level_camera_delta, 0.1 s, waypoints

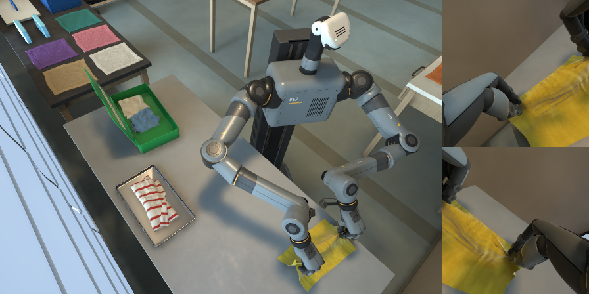R 329 1019 267, 0 100 1, 59 1 -80, 0, tips 15 40 123, 23 47 124, 6 49 125, -13 48 121. L 486 1020 374, 0 100 1, -53 -1 85, 0, tips 16 -38 124, 24 -51 125, 6 -52 125, -13 -47 121. Base. Camera 1106, 2 80 60, 100 -3 0

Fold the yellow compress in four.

R499493501500500500500t507535481i498479489m500488493r500500500 L500492500500500500500t507459478i498523489m500512493r500500500 B500500500
